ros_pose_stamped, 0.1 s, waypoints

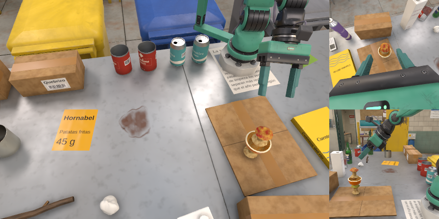R 325 178 248, 62 34 -71, 60 -78 15, 68. Camera 771 146 681, -45 -33 -83, -58 82 -1
pose: {position: {x: 0.3247, y: 0.1784, z: 0.2484}, orientation: {x: -0.866, y: -0.324, z: -0.378, w: 0.055}}
gripper: {position: 0.0678}

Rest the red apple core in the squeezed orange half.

finished: true
